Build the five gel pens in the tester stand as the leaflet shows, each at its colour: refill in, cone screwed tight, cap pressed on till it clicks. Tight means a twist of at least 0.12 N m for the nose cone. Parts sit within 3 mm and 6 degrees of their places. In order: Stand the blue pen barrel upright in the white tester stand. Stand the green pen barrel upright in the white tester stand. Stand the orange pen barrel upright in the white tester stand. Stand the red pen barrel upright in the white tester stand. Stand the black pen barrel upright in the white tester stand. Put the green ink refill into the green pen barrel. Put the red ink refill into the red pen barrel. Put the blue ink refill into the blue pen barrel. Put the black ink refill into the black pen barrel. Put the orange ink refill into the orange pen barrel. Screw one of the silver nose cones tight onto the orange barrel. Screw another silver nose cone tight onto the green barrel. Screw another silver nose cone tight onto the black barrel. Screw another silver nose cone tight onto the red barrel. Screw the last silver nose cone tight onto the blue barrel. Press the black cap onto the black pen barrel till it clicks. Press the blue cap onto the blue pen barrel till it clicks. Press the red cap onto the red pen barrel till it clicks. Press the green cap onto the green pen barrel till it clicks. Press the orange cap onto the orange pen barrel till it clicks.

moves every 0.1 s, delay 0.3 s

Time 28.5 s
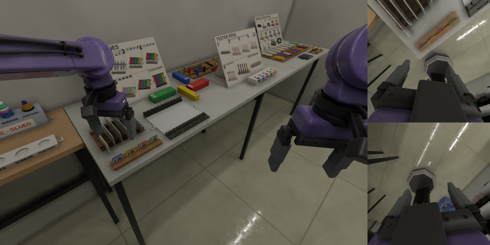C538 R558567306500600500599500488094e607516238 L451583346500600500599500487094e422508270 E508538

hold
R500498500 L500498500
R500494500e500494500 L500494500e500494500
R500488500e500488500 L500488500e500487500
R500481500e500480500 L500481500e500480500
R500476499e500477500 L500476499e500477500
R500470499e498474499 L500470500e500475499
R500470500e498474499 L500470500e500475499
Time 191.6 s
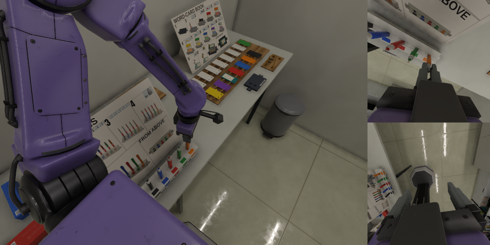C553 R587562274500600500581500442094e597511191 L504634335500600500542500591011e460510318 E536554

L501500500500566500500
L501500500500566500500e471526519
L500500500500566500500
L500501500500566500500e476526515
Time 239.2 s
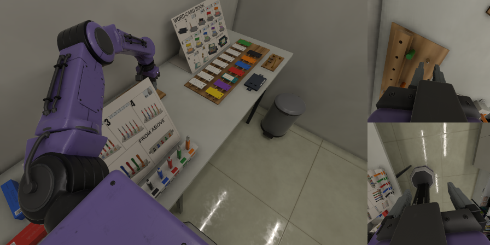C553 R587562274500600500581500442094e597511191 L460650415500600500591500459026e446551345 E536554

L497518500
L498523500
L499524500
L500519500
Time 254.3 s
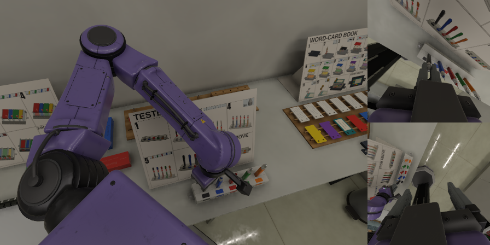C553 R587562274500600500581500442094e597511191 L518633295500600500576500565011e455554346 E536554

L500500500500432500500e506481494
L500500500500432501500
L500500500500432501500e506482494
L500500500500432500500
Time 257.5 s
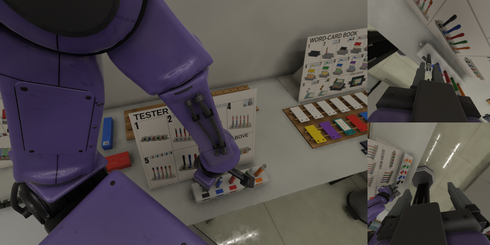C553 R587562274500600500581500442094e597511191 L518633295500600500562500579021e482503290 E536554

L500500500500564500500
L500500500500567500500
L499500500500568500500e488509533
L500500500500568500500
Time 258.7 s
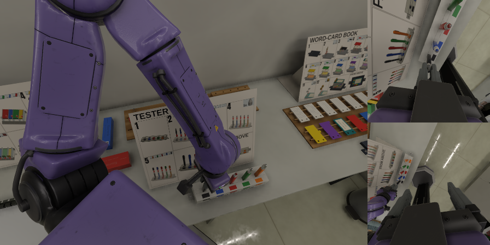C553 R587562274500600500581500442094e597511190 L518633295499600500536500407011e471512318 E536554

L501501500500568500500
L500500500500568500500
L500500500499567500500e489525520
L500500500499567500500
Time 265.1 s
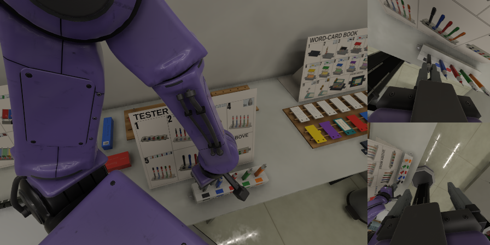C553 R587562274500600500581500442094e597511191 L518634295500600500591500542011e481504294 E536554

L500500500500566500500
L500500501500566500500e485519538
L500500500500566500500
L500500500500566500500e485523536
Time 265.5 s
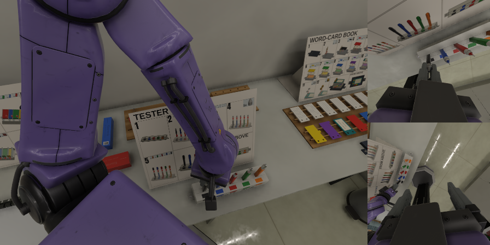C553 R587562274500600500581500442094e597511191 L518634295500600500591500459011e476507306 E536554

L501500500500566500500
L501501500500566500500e486526531
L500501500500567500500
L500500500500567499500
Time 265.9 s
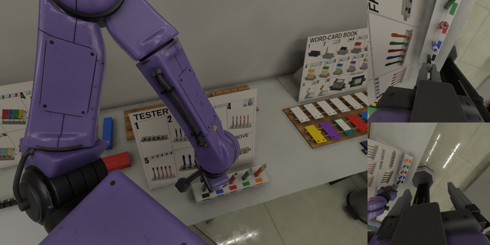C553 R587562274500600500581500442094e597511190 L518634295500600500530500405011e471514320 E536554

L500500500500567499500e489524522
L500500500500566500500
L501500500500566500500e491525519
L501501500500566500500
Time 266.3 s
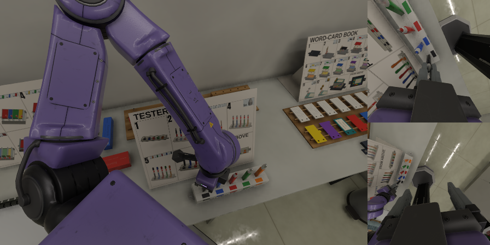C553 R587562274500600500581500442094e597511190 L518634295500600500448500415011e466523330 E536554

L501501500500567499500e491525515
L500500500500567499500
L500500499500567499500e492522511
L500500499500567500500
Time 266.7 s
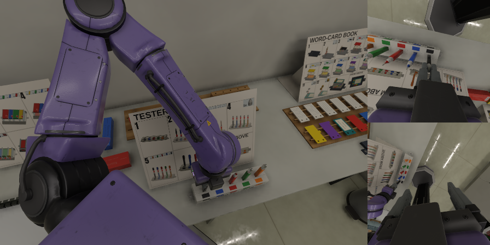C553 R587562274500600500581500442094e597511191 L518634295500600500402500482011e462532337 E536554

L500500500500563500500e494521509
L500500500500543500500
hold
L500500499500505499500
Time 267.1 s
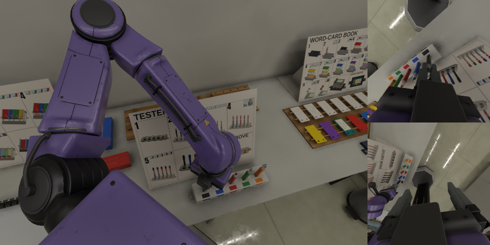C553 R587562274500600500581500442094e597511190 L518634295500600500422500562011e460540341 E536554

hold
hold
L500500500500500500500
L500500500500506500500
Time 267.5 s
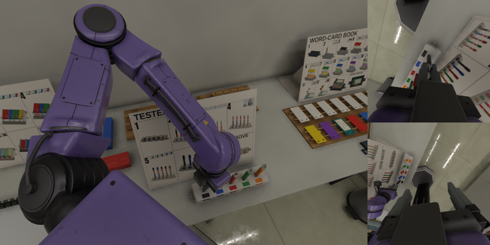C553 R587562274500600500581500442094e597511191 L518634295500600500442500581011e459543342 E536554

L500500500500520500500
L501500500500534500500e497511504
L501500500500541500500
L500500500500543500500
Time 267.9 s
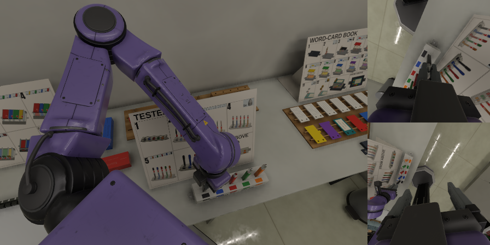C553 R587562274500600500581500442094e597511191 L518634295500600500446500584011e459543342 E536554

L500500500500544500500
L500500500500544500500e495514505
L500500500500544500500
L500500500499543500500
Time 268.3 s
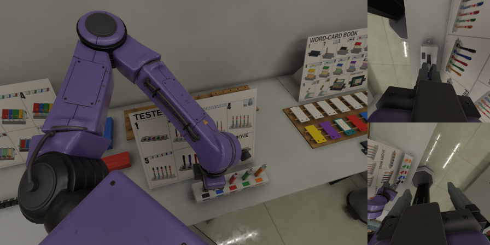C553 R587562274500600500581500442094e597511191 L518634295500600500494500600011e458547344 E536554

L500501500499544500500
L501501500500538500500e498511503
L501500500500524500500
hold
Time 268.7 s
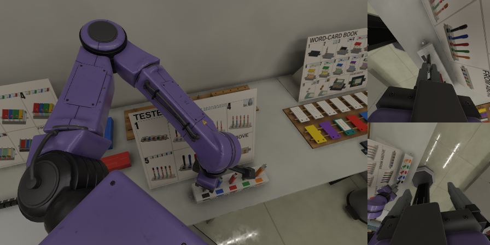C553 R587562274500600500581500442094e597511191 L518634295500600500547500588011e457551345 E536554

hold
L500500500
hold
L500500500500492499515
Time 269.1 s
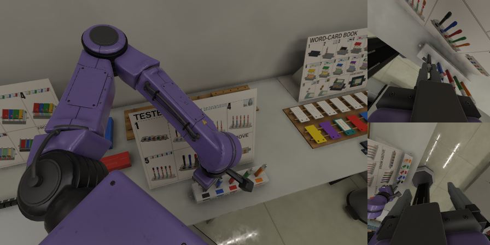C553 R587562274500600500581500442094e597511191 L518634295499600500570501571011e456554346 E536554

L500500500500470499510
L500500500500449499500e502488497
L500500500500438500500
L500500499500435500500e506484495
L500500499500434500500
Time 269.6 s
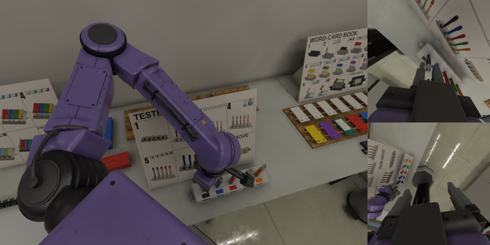C553 R587562274500600500581500442094e597511191 L518634295500600500553500585021e456553345 E536554

L500500500500434500500e505483494
L500500500500434500500
L500500500500434500500e506482493
L500499500500434500500
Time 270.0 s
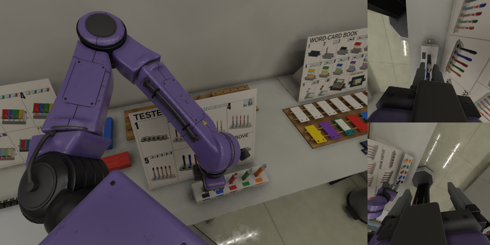C553 R587562274500600500581500442094e597511191 L518634295501600500473500596021e458547344 E536554

L500499500500434500500e505481492
L500500500500434500500
L500500500500443500500
L500500500500465500500
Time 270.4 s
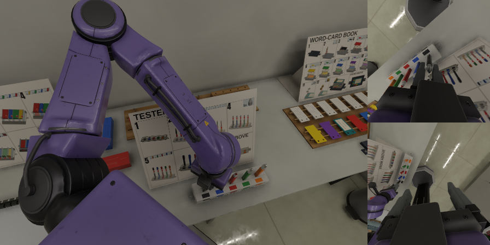C553 R587562274500600500581500442094e597511191 L518634295501600500410500544021e460540341 E536554

L500500500500485500500
hold
hold
hold
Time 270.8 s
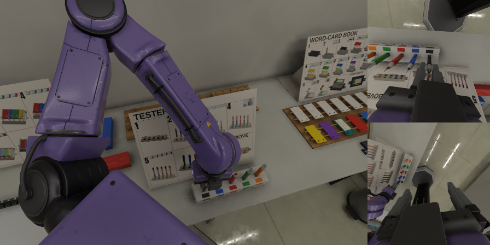C553 R587562274500600500581500442094e597511191 L518634295500600501401500484021e462533338 E536554

L500500500500516500479e497509505
L500500500500531500500
L499500500500542500500
L500500500500542500500
L500500500500495500500e501499499
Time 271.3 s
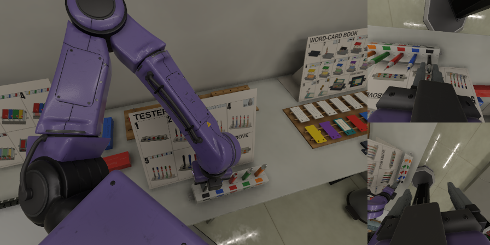C553 R587562274500600500581500442094e597511191 L518634295500600501401500488010e462533338 E536554

hold
hold
hold
hold
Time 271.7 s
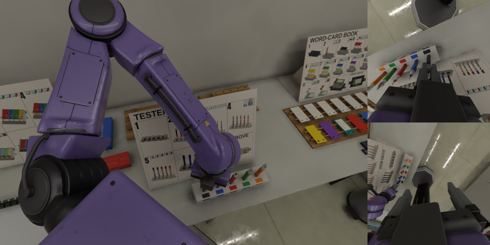C553 R587562274500600500581500442094e597511190 L518634295500600500403500525011e461537339 E536554

L500500500500507500500
L500500500500513500500
L501500500500517500500
L500500500500516500500
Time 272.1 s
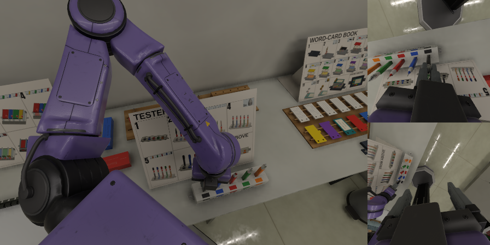C553 R587562274500600500581500442094e597511191 L518634295500600500400500509011e461536339 E536554

L500500500500511500500
hold
hold
hold
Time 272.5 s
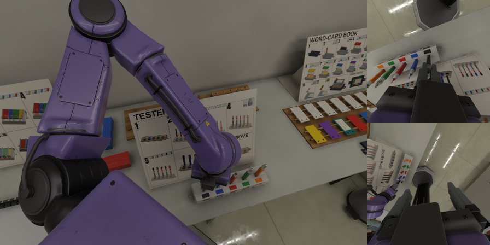C553 R587562274500600500581500442094e597511191 L518634295500600500404500527011e461537340 E536554

L500500500500501500515
hold
hold
hold
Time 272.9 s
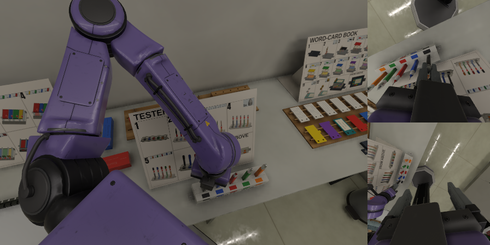C553 R587562274500600500581500442094e597511191 L518634295500600500405500531011e461537340 E536554

L500492500
L500478501500499500500e487492497
L500463508500492500500e476485494
L500453520500481500500e465481490
L500448532501471500500e460479487
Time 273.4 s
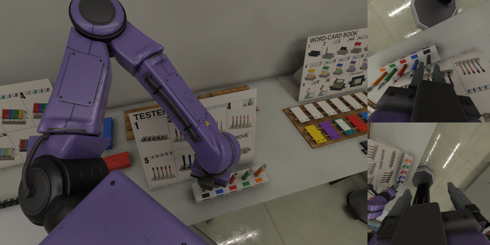C553 R587562274500600500581500442094e597511191 L518634295500600500405500531026e460537340 E536554

L501447540501465500500
L501451544501462500500
L502455546500461500500
L501461547500460500500
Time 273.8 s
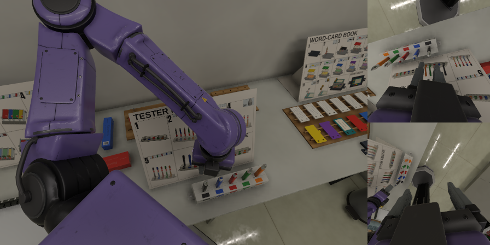C553 R587562274500600500581500442094e597511191 L518618301501600501401500512026e449531336 E536554

L501465548501460500500
L501470549501460500500e493490490
L501474550501461500500e498491492
L501478551501461500500e502492494
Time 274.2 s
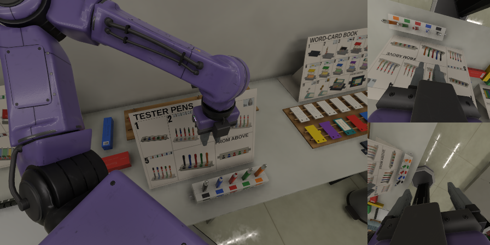C553 R587562274500600500581500442094e597511191 L519601318501600501407501465026e438525331 E536554

L501482552501461500500
L501487552501461500500
L501492552502461500500
L501498552502461499500
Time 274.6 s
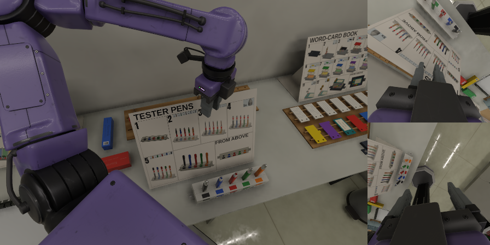C553 R587562274500600500581500442094e597511191 L519591336501600502435502424026e436522327 E536554

L501503552502461499500e518499503
L501509552502461499500e520503506
L501515551502461499500
L501521549502461499500
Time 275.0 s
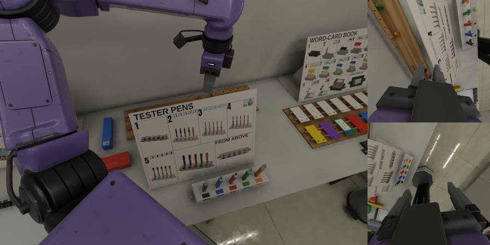C553 R587562274500600500581500442094e597511191 L519588354500600503479503402026e441519326 E536554

L501526546502461498500
L501531544502461498500
L501535541502461498500
L501540539502461498500e526520514
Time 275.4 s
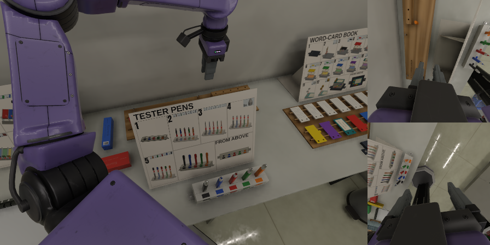C553 R587562274500600500581500442094e597511190 L519592373499600504528504404026e449520328 E536554

L501544536502461498500e525524514
L500549533502461498500e525528514
L500552531502461498500
L501556528502461498500
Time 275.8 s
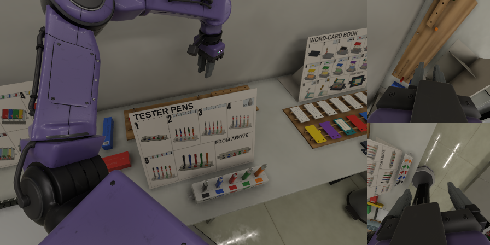C553 R587562274500600500581500442094e597511191 L520604388499600504570504429026e460525333 E536554

L501559526502462497500
L501559522502465497500
L500555519502469498500
L500548515502476499500
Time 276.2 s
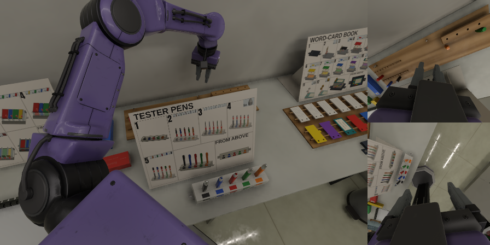C553 R587562274500600500581500442094e597511191 L520622400499600505596503471026e469536338 E536554

L499540513501484499500
L499529510501492499500
hold
hold
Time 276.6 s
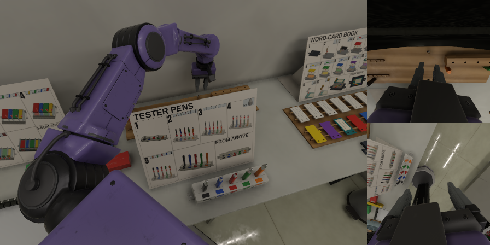C553 R587562274500600500581500442094e597511190 L520642407498600506599501511026e477551341 E536554

L500501500
hold
hold
L498509502500499500500
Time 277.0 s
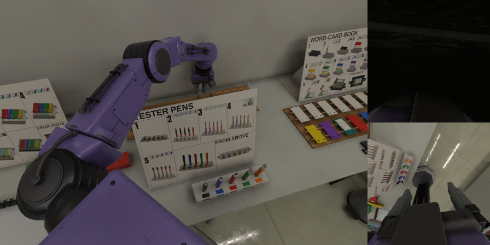C553 R587562274500600500581500442094e597511190 L520649410499600506598500518026e479559342 E536554

L497518503
L497525503
L499525503
L500520502
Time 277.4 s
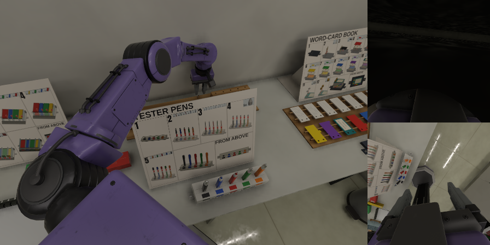C553 R587562274500600500581500442094e597511191 L519650410499600507598500518026e479559342 E536554

L500514501
L500507500
hold
hold
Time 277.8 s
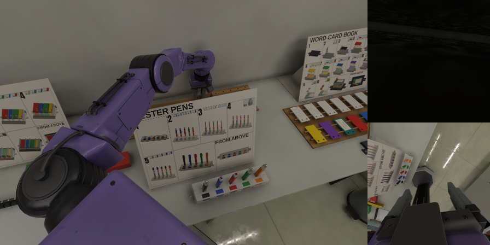C553 R587562274500600500581500442094e597511190 L519658411499600506598500519026e481568342 E536554

L500500500501500500474
hold
hold
hold
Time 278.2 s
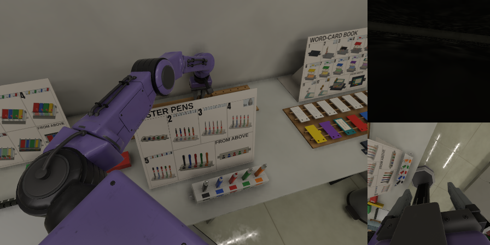C553 R587562274500600500581500442094e597511191 L519660411499600507598500519026e481570342 E536554

L499498500
L499486499
L498471497500499500500
L494455491499498500500e484451500
